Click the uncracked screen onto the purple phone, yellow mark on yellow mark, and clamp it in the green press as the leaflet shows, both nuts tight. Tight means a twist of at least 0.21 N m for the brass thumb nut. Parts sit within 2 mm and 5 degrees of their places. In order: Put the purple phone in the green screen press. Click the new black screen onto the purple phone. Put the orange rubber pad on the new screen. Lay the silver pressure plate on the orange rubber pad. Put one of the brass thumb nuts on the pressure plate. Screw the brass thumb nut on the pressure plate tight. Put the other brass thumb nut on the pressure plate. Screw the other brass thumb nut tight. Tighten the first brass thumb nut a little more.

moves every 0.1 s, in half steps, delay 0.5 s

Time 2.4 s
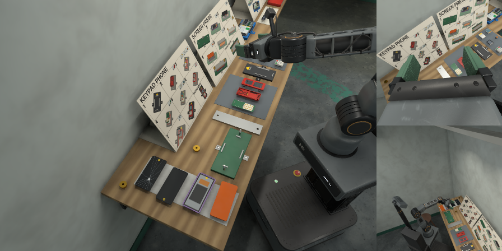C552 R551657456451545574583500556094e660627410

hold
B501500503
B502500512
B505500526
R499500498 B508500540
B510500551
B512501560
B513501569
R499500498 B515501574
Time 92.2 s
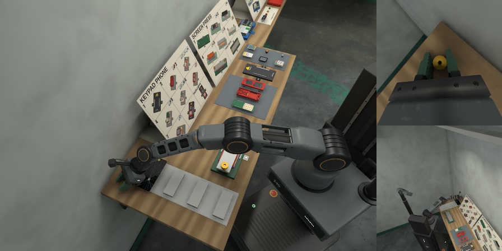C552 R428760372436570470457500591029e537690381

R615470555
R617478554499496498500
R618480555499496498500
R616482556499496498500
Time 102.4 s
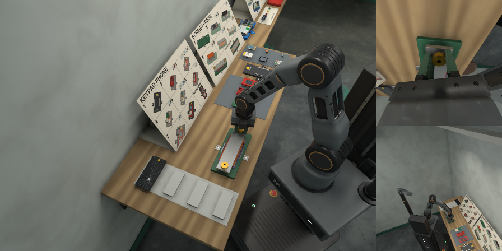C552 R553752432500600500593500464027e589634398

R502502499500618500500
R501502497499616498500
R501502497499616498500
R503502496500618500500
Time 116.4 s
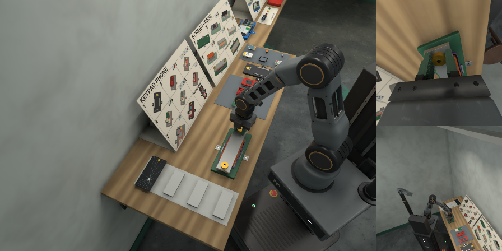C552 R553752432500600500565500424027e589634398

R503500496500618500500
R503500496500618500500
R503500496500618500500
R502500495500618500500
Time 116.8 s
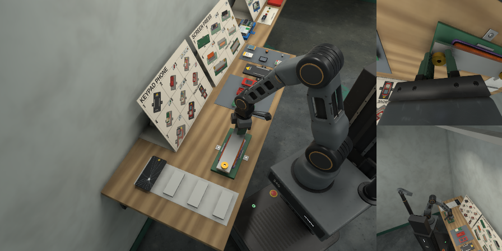C552 R553752433500600500486500401027e589634398

R500500496500616500500
R500500496500616500500
R500500496500618500500
R500500496500618500500
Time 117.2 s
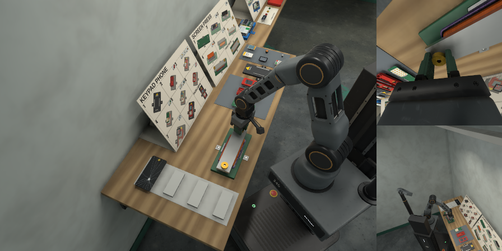C552 R553752433500600500417500445027e589634399

R500500496500618500500
R498500496500618500500
R498500496500618500500
R498500496500616500500
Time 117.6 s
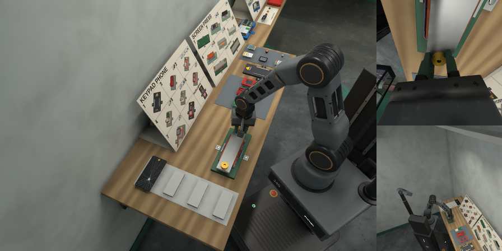C552 R553753433500600500403500526027e589634399

R498500496500616500500
R496500497500618500500
R496500497500610500511
R496500497500570500500
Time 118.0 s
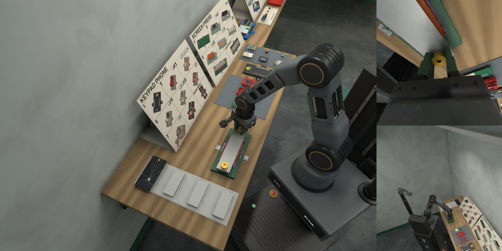C552 R553753433500600500456500590027e589634399

R497500499500528500500
hold
hold
hold
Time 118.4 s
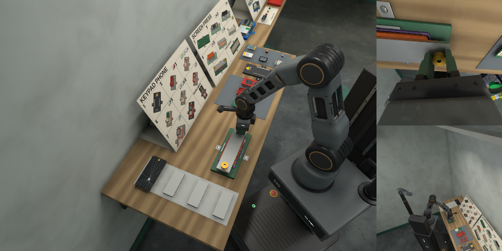C552 R553753432500600500527500596027e589634398

hold
hold
R500500500500452500500
R500500500500406500500
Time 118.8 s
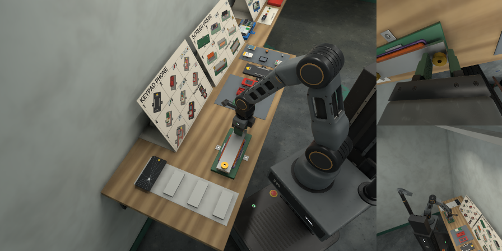C552 R553753432500600500556500583038e589634398

R500500500500384500500
R500500500500382500500
R500500500500382500500
R500500500500384500500
R500500500500384500500
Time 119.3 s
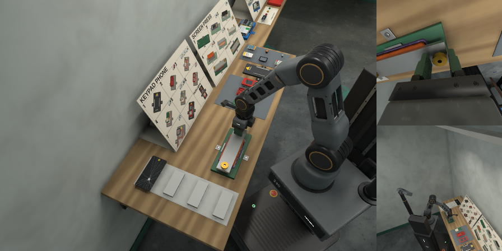C552 R553753432500600500537500593038e589634398

R500500500500382500500
R500500500500382500500
R500500500500384500500
R500500500500384500500
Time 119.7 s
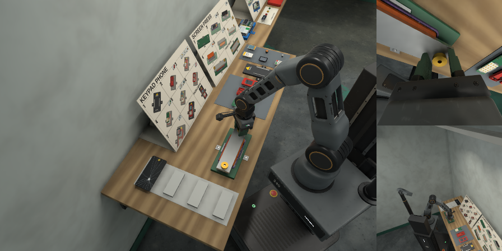C552 R553753432500600500464500593038e589634398

R500500500500382500500
R500500500499382498500
R500500500499384498500
R500500500500384500500
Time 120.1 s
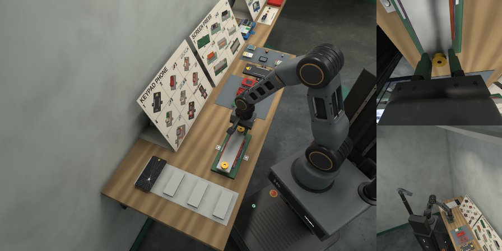C552 R553753432500600500403500525038e589634398

R500500500500382500500
R500498500500382500500
R500500500500382500500
R500500500500384500500
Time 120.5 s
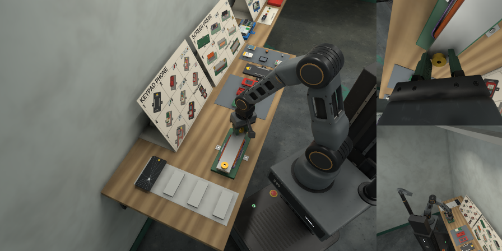C552 R553753432500600500417500444038e589634399

R500500500500384500500
R500500500500382500500
R500500500500382500500
R500500500500384500500
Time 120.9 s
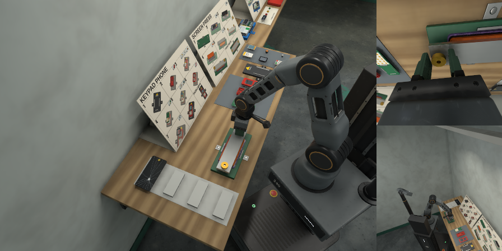C552 R553753432500600500476500403038e589634398

R500500500500384500500
R500500500500382500500
R500500500500390500482
R500500500500430500500
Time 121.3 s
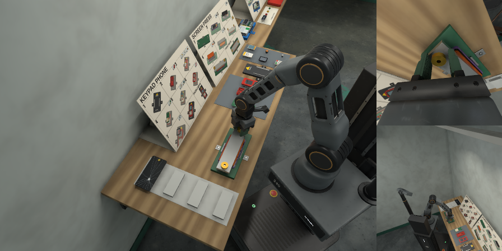C552 R553753432500600500565500424038e589634398

R500500500500472500500
hold
hold
hold
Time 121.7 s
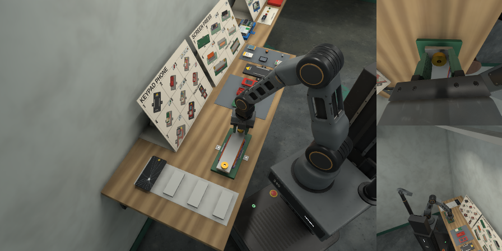C552 R553753432500600500600500498038e589634399

hold
R499500498500502500490
hold
R500500500500500500500
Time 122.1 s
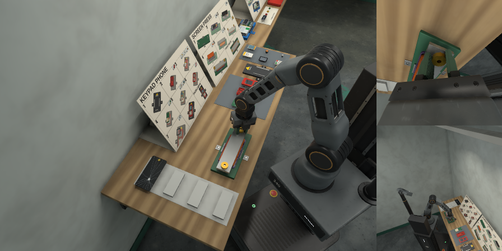C552 R553753432500600500598500520027e589634399

hold
hold
hold
R499500498500546500500
R499500498500594500500
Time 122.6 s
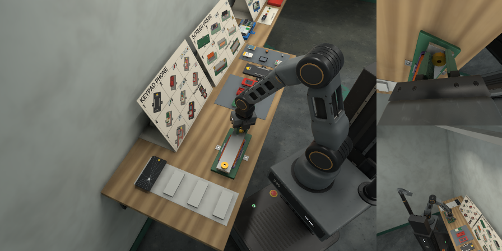C552 R553753432500600500598500519027e589634398

R500500500500616500500
R500500500500618500500
R500500500500618500500
R500500500500618500500
R502500499500618500500
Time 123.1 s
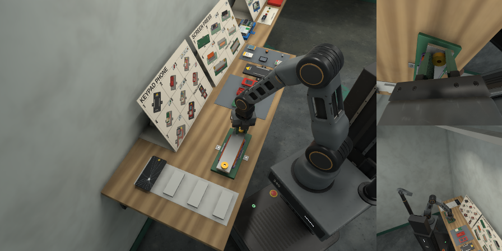C552 R553753432500600500599500488027e589634398

R502500499500616500500
R501500497500616500500
R501500497500618500500
R501500497500618500500
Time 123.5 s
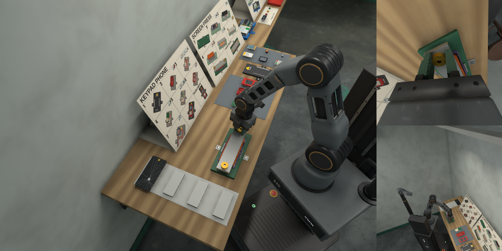C552 R553753432500600500556500417027e589634399

R501500497500618500500
R501500497500618500500
R501500497500618500500
R501500497500618500500
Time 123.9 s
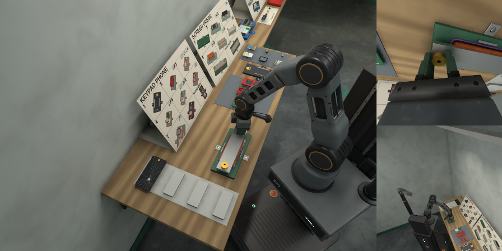C552 R553753433500600500476500403027e589634399

R500500496500616500500
R500500496500616500500
R500500496500618500500
R500500496500618500500
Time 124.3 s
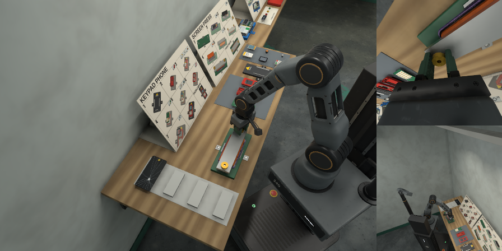C552 R553753433500600500416500445027e589634399

R500500496500618500500
R498500496500616500500
R498500496500616500500
R498500496500618500500
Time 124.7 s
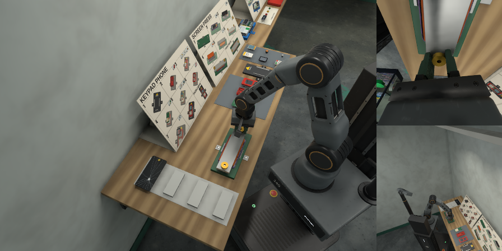C552 R553753433500600500407500536027e589634399

R498500496500618500500
R498500496500618500500
R498500496500608500511
R499500498500570500500
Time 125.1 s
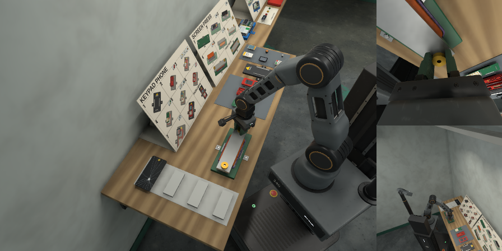C552 R553753433500600500465500594027e589634399

R499500498500528500500
hold
hold
hold
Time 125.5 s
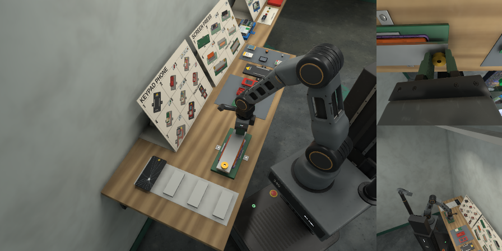C552 R553753432500600500545500589027e589634399

hold
hold
R498500501500452500500
R498500501500404500500
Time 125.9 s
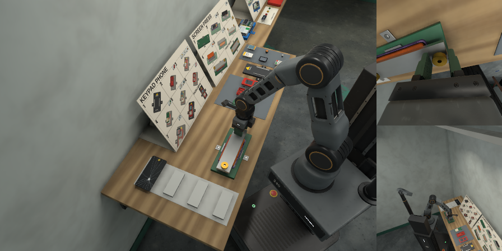C552 R553753432500600500556500583038e589634399

R500500500500382500500
R500498500500382500500
R500498500500382500500
R500500500500382500500
R500500500500382500500
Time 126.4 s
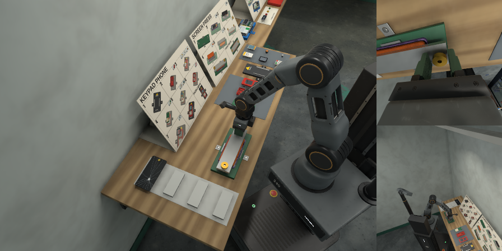C552 R553753432500600500526500597038e589634399

R500500500499380498500
R500500500499380498500
R500500500500382500500
R500500500500382500500
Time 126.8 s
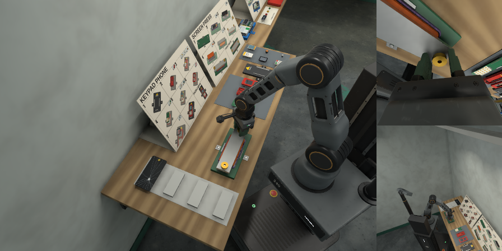C552 R553753432500600500445499583038e589634399

R500500500500382500500
R500500500500380500500
R500500500500382500500
R500500500500382500500
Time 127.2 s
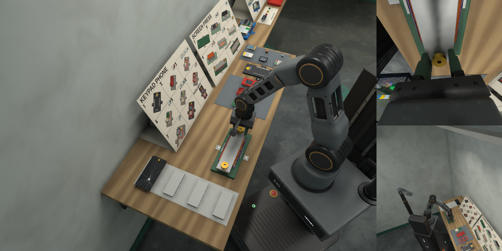C552 R553753432500600500401500512038e589634399

R500500500499382498500
R500500500499380498500
R500500500500380500500
R500500500500382500500
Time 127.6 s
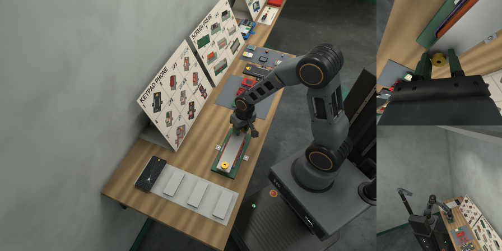C552 R553753432500600501426500433038e589634399

R500500500500382500500
R500500500500382500500
R500500500500390500482
R500500500500428500500
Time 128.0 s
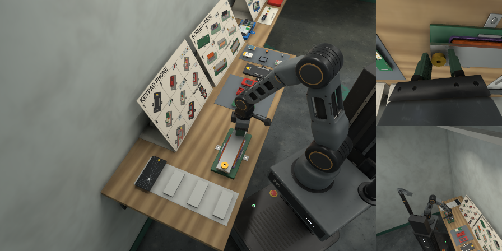C552 R553753432500600500502500400038e589634399

hold
R500500500500496500500
hold
hold
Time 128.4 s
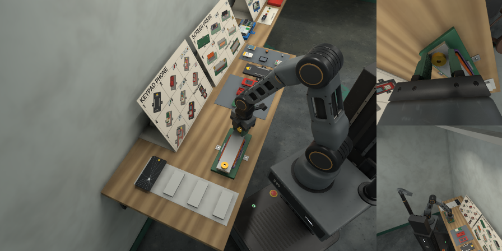C552 R553753432500600500575500434038e589634399

hold
R502500499500500500490
hold
hold
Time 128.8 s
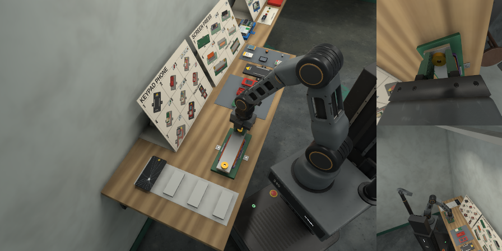C552 R553753432500600500583500444027e589634399

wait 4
R500500500500542500500
R502500499500584500500
R502500499500604500500
R502500499500604500500
R502500499500606500500
R502500499500606500500
R501500497500606500500
R501500497500606500500
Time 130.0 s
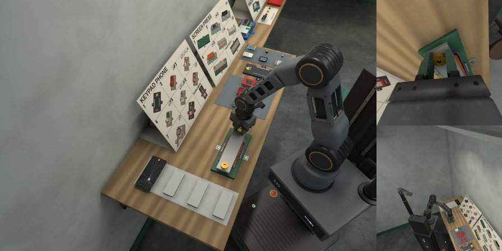C552 R553753432500600500556500417027e589634399

R501500497500606500500
R501500497500606500500
R501500497500604500500
R501500497500604500500
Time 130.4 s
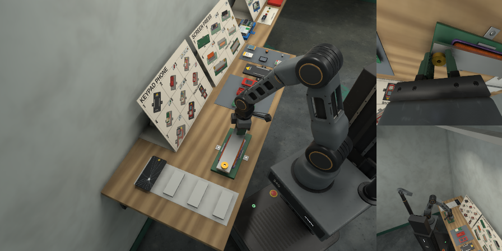C552 R553753433500600500493500400027e589634399

R500500496500606500500
R500500496500606500500
R500500496500606500500
R500500496500604500500
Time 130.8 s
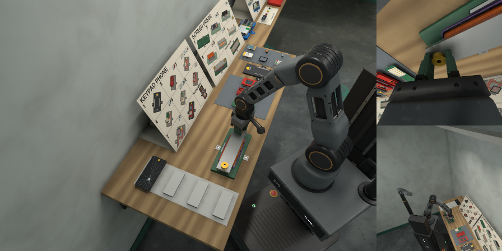C552 R553753433500600500420500440027e589634399

R500500496500592500500
R500500496500578500500
R498500496500566500500
R498500496500556500500
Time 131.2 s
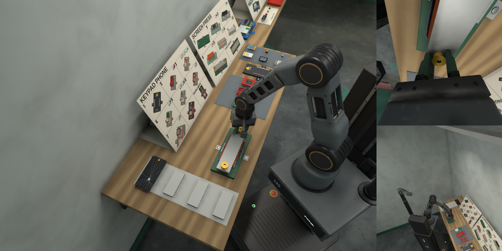C552 R553753433500600500401500511027e589634399

R498500496500540500500
R498500496500524500500
R498500496500516500500
R498500496500514500500
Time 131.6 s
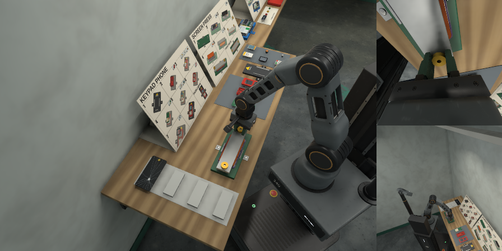C552 R553753433500600500426500567027e589634399

R498500496500514500500
R498500496500514500500
R498500496500514500500
R498500496500512500500
